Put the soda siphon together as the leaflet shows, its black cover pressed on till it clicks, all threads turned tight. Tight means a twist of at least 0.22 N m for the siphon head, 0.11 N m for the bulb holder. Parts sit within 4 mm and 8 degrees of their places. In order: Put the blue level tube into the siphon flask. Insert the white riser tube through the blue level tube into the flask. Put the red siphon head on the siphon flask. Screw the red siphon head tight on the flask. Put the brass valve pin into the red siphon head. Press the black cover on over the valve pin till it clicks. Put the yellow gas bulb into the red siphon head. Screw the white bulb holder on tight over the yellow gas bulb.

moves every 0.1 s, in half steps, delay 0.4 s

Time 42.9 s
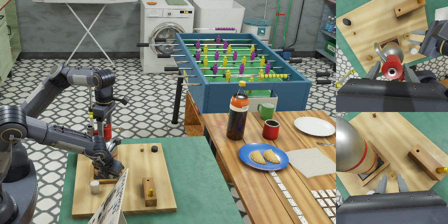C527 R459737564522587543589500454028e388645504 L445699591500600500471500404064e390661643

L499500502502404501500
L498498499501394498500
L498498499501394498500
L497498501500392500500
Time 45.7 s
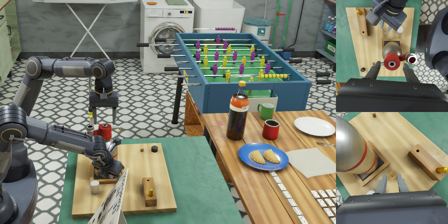C527 R459737564522587543589500454028e388645504 L445689590500600500401500483064e374645622

L498500499502440501500e486496452
L496500499502460501500e481496427
L496504499500472500500e480498429
L497526501501484498500
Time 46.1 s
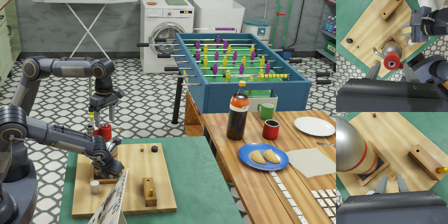C527 R459737564522587543589500454028e388645504 L445689590500600500443499418064e372644618

L499546504
L498544506
L497534503
hold
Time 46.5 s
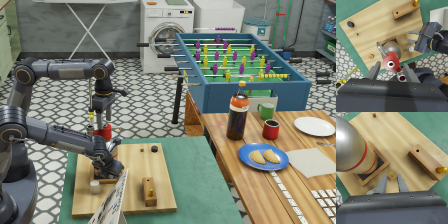C527 R459737563522587543589500454028e388645504 L444691590499600500469500405064e369643605

hold
hold
L499500502
L499500502500500500460
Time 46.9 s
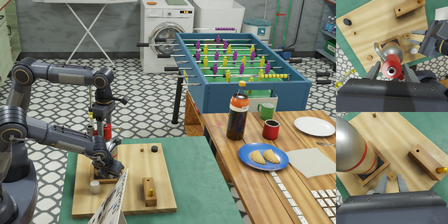C527 R459737564522587543589500454028e388645504 L444699590500600500470500405064e367642605

L498500499500500500460
L496498499498500499460
hold
L497498501500500500500
L497500501500500500460
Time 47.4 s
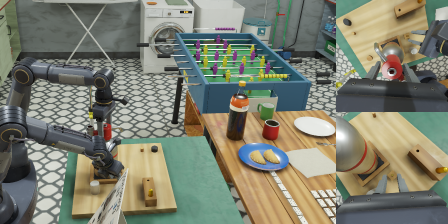C527 R459737564522587543589500454028e388645504 L445699590500600500470500405064e367642605

L498500499500500500490
L498500499502500501490
L498500499502510501490
L497500501500538500500
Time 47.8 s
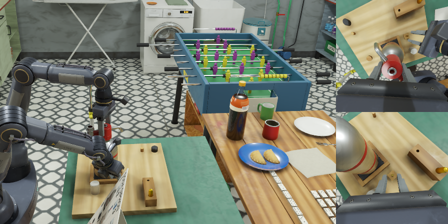C527 R459737564522587543589500454028e388645504 L444699590500600500470500405051e367642605

L497500501500568500500
L498500499500588500500
L498500499500600500500
L498500499500606500500
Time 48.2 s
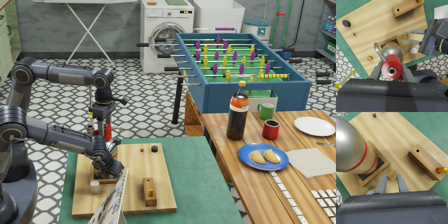C527 R459737564523587543589500454028e388645504 L444699590500600500464500407051e367642605

L498500499500606500500
L498500499500606500500
L498500499500606500500
L498500499500608500500
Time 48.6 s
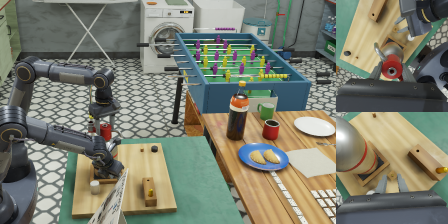C527 R459737564523587543589500454028e388645504 L444699590500600500414500450051e368642609

L496500499500606500500
L496500499500604500500
L496500499498606499500
L496500499500606500500
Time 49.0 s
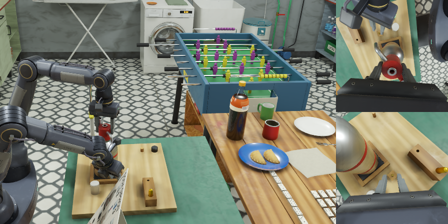C527 R459737564523587543589500454028e388645504 L445700591500600500404500527051e370643614

L496500499500606500500
L497500501498606499500
L497500501500606500500
L497500501500606500500
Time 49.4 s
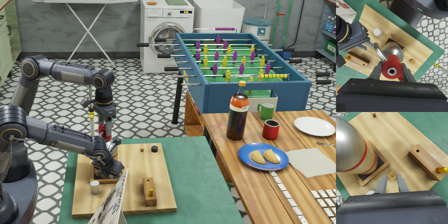C527 R459737564523587543589500454028e388645504 L445700590500600500451500587051e371643618

L496500501498606499500
L496500501500604500500
L497500501499606502500
L497500501499604502500
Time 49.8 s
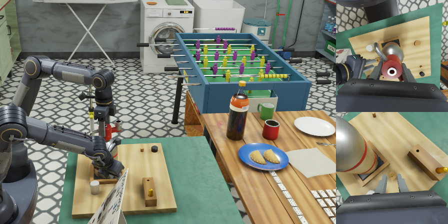C527 R459737564523587543589500454028e388645504 L445700590500600500528500596051e373644622

L496500501499604502500
L497500501499606502500
L497500501499600502500
L497500501499586502500
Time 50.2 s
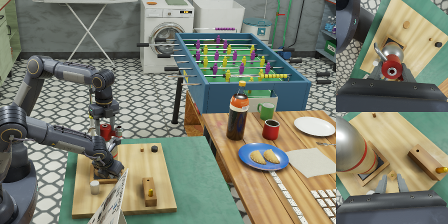C527 R459737564523587543589500454028e388645504 L445700590500600500587500549051e374645625

L497500501499564502500
L497500501499532502500
hold
hold
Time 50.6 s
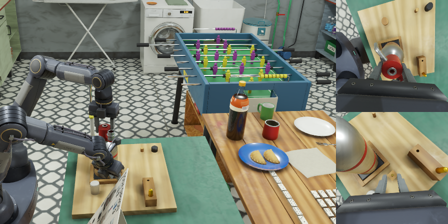C527 R459737564523587543589500454028e388645504 L444700590500600500597500475051e376647629

L498500499499500502514
hold
hold
hold
L497496501
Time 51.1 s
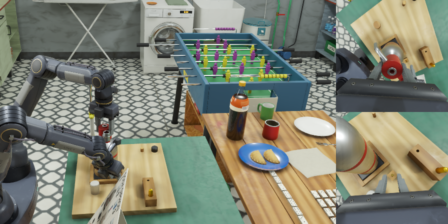C527 R459737564523587543589500454028e388645504 L444700590500600500589500455051e377647630

L497470501500490500500
L497434501500476500500
L496438499500456500500
L496470499500438500500
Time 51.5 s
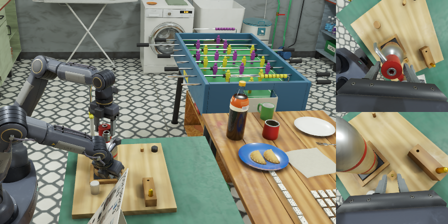C527 R459737564522587543589500454028e388645504 L445700590500600500589500455065e377647630

L498494499500418500500
L497498501500402500500
L498500499500396500500
L498500499500394500500
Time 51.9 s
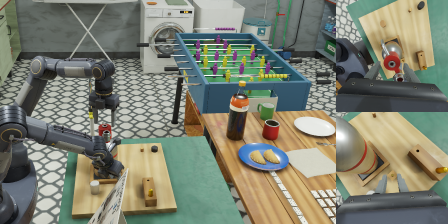C527 R459737564523587543589500454028e388645504 L444690590500600499598500478065e377647627

L498500499500394500500
L497498501502394501500
L497498501502394501500
L498498499500396500500
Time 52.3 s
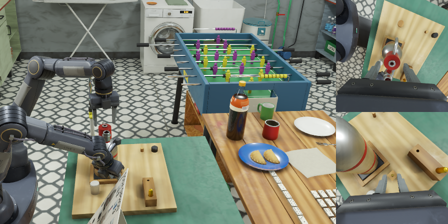C527 R459737564522587543589500454028e388645504 L445690590500600499588500548065e375646625

L498498499500394500500
L497500501500394500500
L497500501501392498500
L497498501501392498500
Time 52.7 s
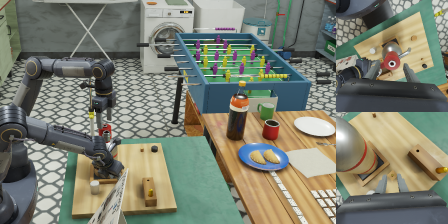C527 R459737564522587543589500454028e388645504 L444690590500600500527500596065e374645621

L496498499500394500500
L498498499500394500500
L498498499500394500500
L497498501500394500500e493498475
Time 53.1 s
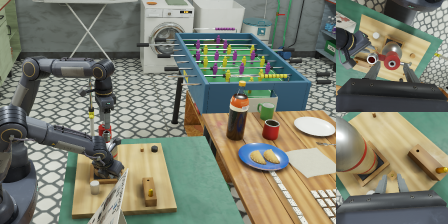C527 R459737564522587543589500454028e388645504 L445690591500600500450500587065e372644618

L497500501500396500500
L498500499501396498500
L498500499500396500500
L497498501500394500500
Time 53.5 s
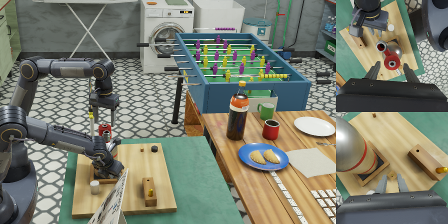C527 R459737564522587543589500454028e388645504 L444690590500600500403500525065e371643614

L497498501500410500500
L497500501500432500500
L497518501500462500500
L497540501501486498500
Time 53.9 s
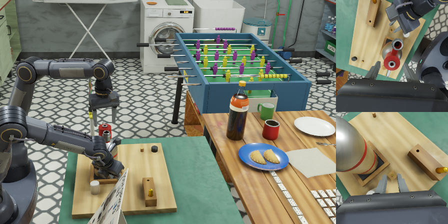C527 R459737564522587543589500454028e388645504 L445690590499600500414500449065e369643609

L498548499
L498540499
L497524501
hold
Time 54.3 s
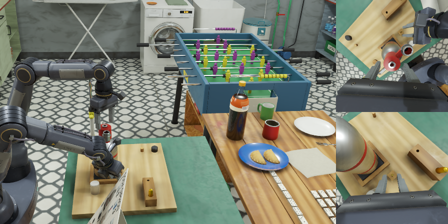C527 R459737564522587543589500454028e388645504 L445693590499600500443500418065e369643607

L498500499500500500500
L498498499
L497498501500500500460
L497498501500500500460
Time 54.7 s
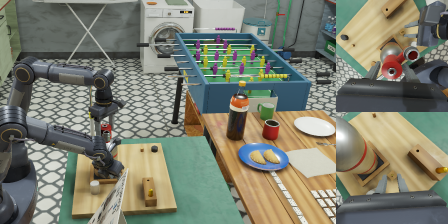C527 R459737564522587543589500454028e388645504 L444700590500600500443500418065e368642607

L497500501500500500460
hold
L497498501500500500460
L498498499500500500490
L498498499500502500490
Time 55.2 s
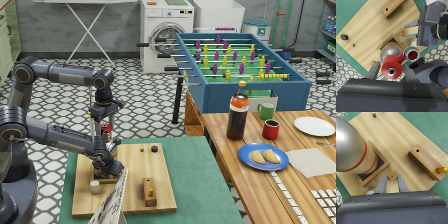C527 R459737564523587543589500454028e388645504 L444700590500600500443500418065e368642607

L498498499500524500490
L498498499500554500500
L498498499500580500500
L497500501500598500500
L497500501500606500500
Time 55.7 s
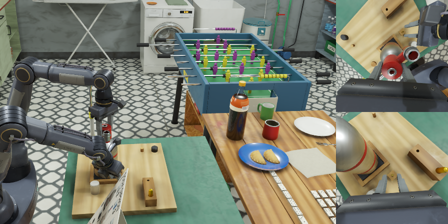C527 R459737564522587543589500454028e388645504 L445700590500600500443500418051e368642607

L497500501500608500500
L498500499500608500500
L498500499500606500500
L498500499500610500500
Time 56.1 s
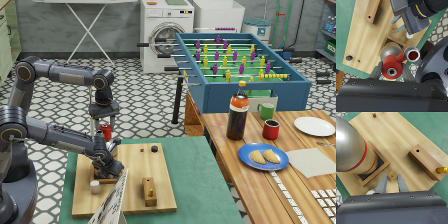C527 R459737564523587543589500454028e388645504 L444700590500600500408500460051e369642611

L498500499500610500500
L498500499500608500500
L498500499500606500500
L498500499500608500500
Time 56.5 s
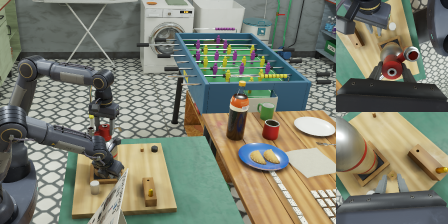C527 R459737564523587543589500454028e388645504 L444700590500600500407500538051e370642615

L498500499500608500500
L498500499500606500500
L498500499500606500500
L498500499500606500500
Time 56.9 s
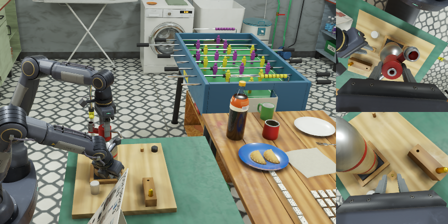C527 R459737564523587543589500454028e388645504 L444700590500600500464500593051e371643620

L498500499500608500500
L498500499500610500500
L498500499500608500500
L498500499500608500500
